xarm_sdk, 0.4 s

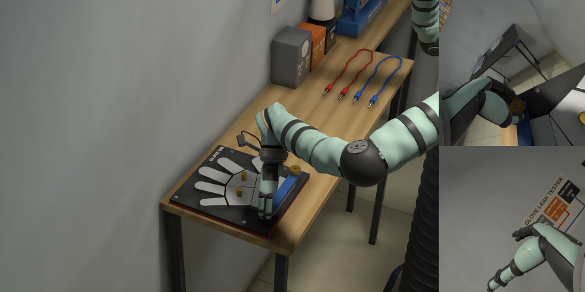R 479 -73 482, 58 79 17, 81 -59 -5, 81, tips 13 -10 103, 18 89 104, 3 89 105. L 437 431 47, -1 1 -100, 39 -92 -1, 20, tips 13 -22 104, 20 -56 105, 5 -54 105. Base. Camera -44 1471 1096, 40 -69 -60, -87 -49 -2
right.set_servo_cartesian([479.3, -73.2, 481.8, -15.6, -80.0, -110.6])
right.set_gripper_position(850)
right.move_thumb(12.6, -10.2, 103.3)
right.move_index(17.8, 89.0, 104.3)
right.move_middle(3.4, 89.5, 105.3)
left.set_servo_cartesian([436.9, 430.8, 47.1, -179.3, 0.5, 23.2])
left.set_gripper_position(209)
left.move_thumb(13.4, -22.4, 104.4)
left.move_index(20.3, -55.9, 105.3)
left.move_middle(5.2, -53.8, 104.7)
base.move(0.0, 0.0, 0.0)

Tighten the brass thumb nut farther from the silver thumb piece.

right.set_servo_cartesian([480.0, -72.7, 481.4, -15.8, -80.0, -110.4])
left.set_servo_cartesian([438.8, 432.2, 47.2, -179.7, 0.1, 23.5])
left.set_gripper_position(220)
left.move_thumb(14.1, -21.4, 104.4)
left.move_index(20.3, -57.1, 105.3)
left.move_middle(5.1, -55.0, 104.9)
base.move(0.1, 0.1, 0.0)
